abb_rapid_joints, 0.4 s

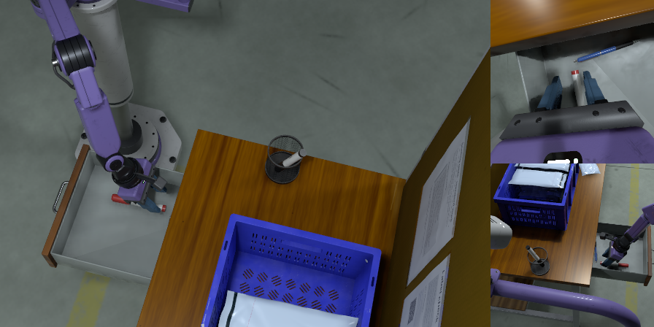R joints 14 -52 63 99 80 20 51, 424 285 782, -3 41 -91, 100 1 -3, 42. Camera 1016 583 2430, -41 -6 -91, -24 97 4
MoveAbsJ [14.2,-51.8,63.2,99.2,80.0,20.1,50.6], vmax, fine, tool0;
g_MoveTo 42.4;

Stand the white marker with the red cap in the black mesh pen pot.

MoveAbsJ [16.5,-55.9,63.2,99.0,84.7,18.6,47.2], vmax, fine, tool0;
